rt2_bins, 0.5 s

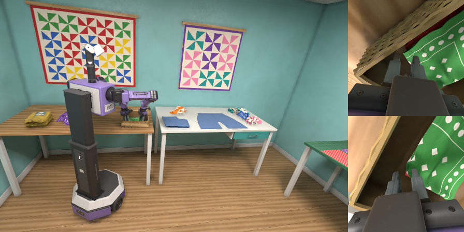R 480 -218 59, 0 15 -99, 23 96 14, 24. L 394 -80 59, 12 -6 -99, 97 -21 13, 24. Base. Camera -1016 -1116 881, 87 30 -39, 36 -93 9

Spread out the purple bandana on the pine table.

0 123 121 178 128 128 128 191 120 127 179 128 126 128 190 128 128 128
